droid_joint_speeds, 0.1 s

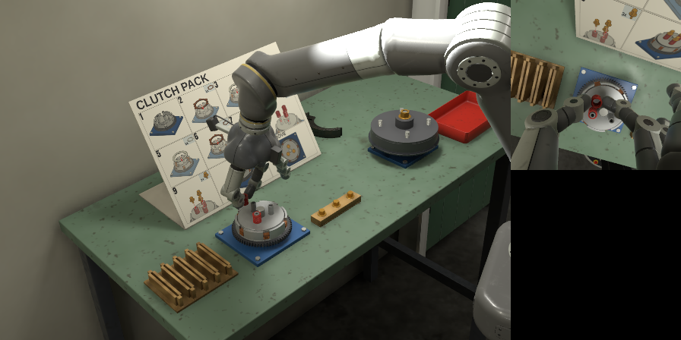R joints -51 25 -50 97 3 64 76, 642 109 111, 22 -2 -97, -12 -99 -1, 14, tips 0 -19 176, 30 110 167, 0 19 178, -30 111 168. Torso joints 623. Base. Camera 56 1055 897, 42 -72 -55, -88 -46 -7

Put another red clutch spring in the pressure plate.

[-0.10, -0.04, -0.15, 0.14, -0.05, -0.08, 0.30, 1.00, 0.000, 0.000, 0.000, 0.000, 0.000, 0.000, 0.000, 0.000, 0.000, 0.000, 0.000, 0.000, 0.000, 0.000, 0.000, 0.00]
